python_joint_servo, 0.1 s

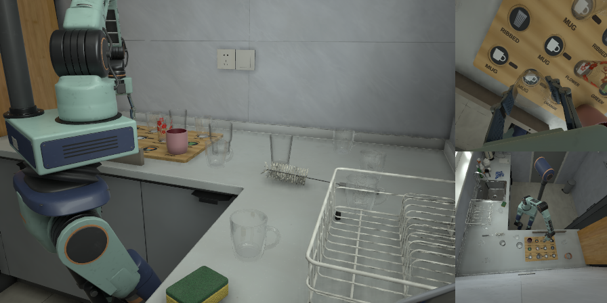R joints -55 48 5 90 -5 42 -16, 316 471 97, 0 0 -100, 98 -20 0, 73. Torso joints 381. Base. Camera -273 -868 447, 61 73 -31, 76 -65 -1
arm.servo_j([-0.962, 0.834, 0.089, 1.571, -0.092, 0.738, -0.283])
arm.gripper.move(0.073)
torso.move(0.381)
base.move(0.000, 0.000, 0.000)

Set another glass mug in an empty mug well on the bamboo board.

arm.servo_j([-0.964, 0.862, 0.086, 1.572, -0.096, 0.705, -0.280])
arm.gripper.move(0.056)
